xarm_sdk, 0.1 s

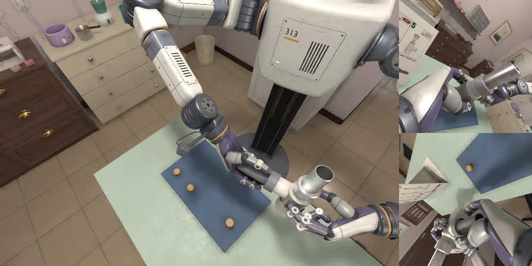R 500 66 1070, 2 100 4, 5 4 -100, 67, tips 15 5 124, 23 87 125, 6 88 125, -10 40 68, -21 38 58. L 502 157 1078, -17 -97 -17, -98 15 13, 44, tips 7 -16 124, 24 -73 125, 7 -77 126, -10 -42 56, -22 -41 51. Base. Camera 720 55 1529, -44 -35 -83, -57 82 -4
right.set_servo_cartesian([499.5, 65.6, 1070.1, -87.7, -3.1, -1.3])
right.set_gripper_position(594)
right.move_thumb(15.0, 5.5, 124.1)
right.move_index(23.3, 87.3, 125.2)
right.move_middle(6.4, 87.9, 125.4)
right.move_ring(-9.6, 39.7, 68.3)
right.move_little(-20.8, 38.5, 58.4)
left.set_servo_cartesian([501.7, 156.9, 1077.6, 143.3, -77.5, -62.8])
left.set_gripper_position(389)
left.move_thumb(6.8, -16.1, 123.6)
left.move_index(24.3, -73.5, 125.1)
left.move_middle(6.9, -76.6, 125.6)
left.move_ring(-9.9, -42.5, 55.9)
left.move_little(-21.7, -41.4, 50.7)
base.move(0.0, 0.0, 0.0)

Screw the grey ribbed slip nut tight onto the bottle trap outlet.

right.set_servo_cartesian([498.5, 24.2, 1068.5, -87.6, -3.1, -1.2])
right.set_gripper_position(597)
right.move_thumb(14.7, 5.6, 124.1)
right.move_index(23.2, 87.4, 125.1)
right.move_middle(6.4, 88.0, 125.4)
right.move_ring(-9.6, 40.2, 67.2)
right.move_little(-20.7, 38.6, 59.2)
left.set_servo_cartesian([501.1, 156.0, 1078.5, 143.3, -77.5, -63.0])
left.set_gripper_position(255)
left.move_thumb(15.8, -55.7, 111.7)
left.move_index(21.9, -54.9, 120.2)
left.move_middle(6.0, -55.8, 119.1)
left.move_ring(-10.0, -42.7, 55.9)
left.move_little(-21.0, -40.6, 51.1)
